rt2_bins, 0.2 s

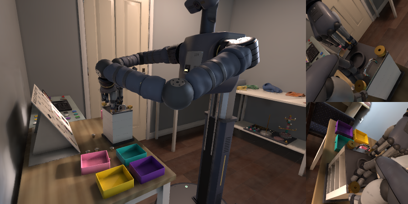R 427 -220 191, 0 0 -100, 29 96 0, 21, tips 13 29 124, 24 65 125, 6 65 125, -10 40 60, -21 39 55. L 493 -87 190, 0 0 -100, 29 96 0, 22, tips 18 -28 124, 23 -65 126, 6 -65 125, -9 -40 60, -21 -40 54. Base. Camera 649 680 437, -41 -87 -26, -91 42 3

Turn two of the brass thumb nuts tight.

0 128 128 128 128 128 199 190 128 128 128 128 129 128 128 129 128 128 128 128 128 128 128 128 128 128 128 127 199 190 128 128 128 128 127 127 128 129 128 128 128 128 128 128 128 128 128 128
